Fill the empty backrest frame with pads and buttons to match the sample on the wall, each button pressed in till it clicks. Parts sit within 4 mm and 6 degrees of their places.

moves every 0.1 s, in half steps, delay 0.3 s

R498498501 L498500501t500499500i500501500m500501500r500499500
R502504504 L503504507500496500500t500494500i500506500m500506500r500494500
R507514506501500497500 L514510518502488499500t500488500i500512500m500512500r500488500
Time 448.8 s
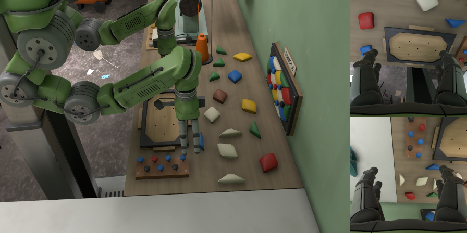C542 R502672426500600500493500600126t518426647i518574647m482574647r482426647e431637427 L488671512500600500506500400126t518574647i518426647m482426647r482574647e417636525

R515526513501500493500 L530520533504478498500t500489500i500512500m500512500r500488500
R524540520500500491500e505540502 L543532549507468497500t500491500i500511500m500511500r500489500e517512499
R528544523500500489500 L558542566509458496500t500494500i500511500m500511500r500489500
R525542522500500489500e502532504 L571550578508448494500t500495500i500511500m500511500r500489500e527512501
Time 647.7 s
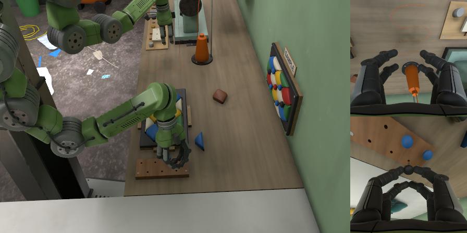C542 R492702425513597480585500552017t518484646i518517646m482507643r482494643e412665423 L486686600507599507501492600047t518531646i518469647m482469646r482531646e430638539

R487498565504434505500
R487500565504434505500
R487498565505436502500
R487498565504436498500
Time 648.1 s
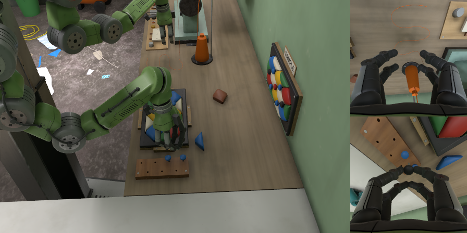C542 R490695438515598489555501584017t518484646i518517646m482507643r482494643e412663425 L486686600507599507501492600047t518531646i518469647m482469646r482531646e430638539

R487500565503434497500
R487500565505434496500
R487500565504436494500
R486504563503438492500
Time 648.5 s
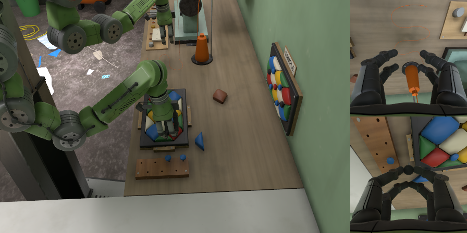C542 R488695454517599499508500600017t518484646i518517646m482507643r482494643e411663427 L486686600507599507501492600047t518531646i518469647m482469646r482531646e430638539

R488512553503446492500
R492518541504458494500
R493522523503476497500
R497522508501492497500
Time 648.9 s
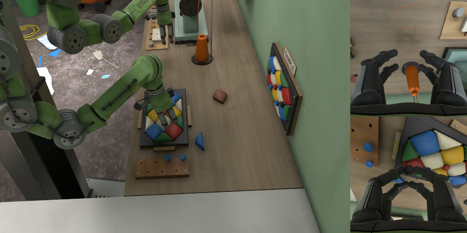C542 R485696469519598509459499591017t518484646i518517646m482507643r482494643e410663429 L486686600507599507501492600047t518531646i518469647m482469646r482531646e430638539

R498516501
R497506499502500499500
hold
hold
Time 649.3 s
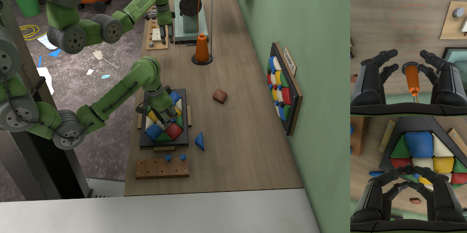C542 R484701475519597514441500581017t518484646i518517646m482507643r482494643e409664429 L486686600507599507501492600047t518531646i518469647m482469646r482531646e430638539

hold
R494500501498500501500
R491502504497500503500
R492504506
R495508502
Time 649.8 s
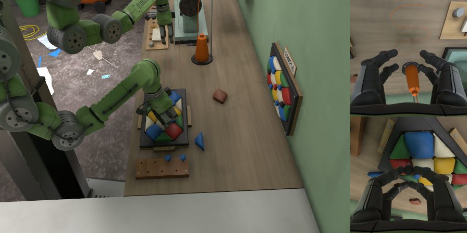C542 R484702475519597514441500581017t518484646i518517646m482507643r482494643e408665429 L486686600507599507501492600047t518531646i518469647m482469646r482531646e430638539

R496512500
R497516499
R497520499
R497520499
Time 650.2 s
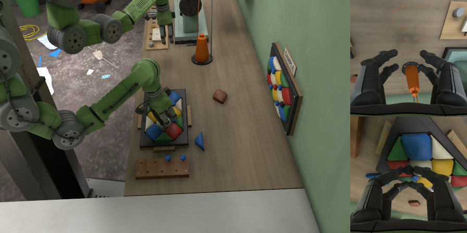C542 R483703476518598513441500581017t518484646i518517646m482507643r482494643e408664430 L486686600507599507501492600047t518531646i518469647m482469646r482531646e430638539

R497518499
R497514499
R498510496
R497508497
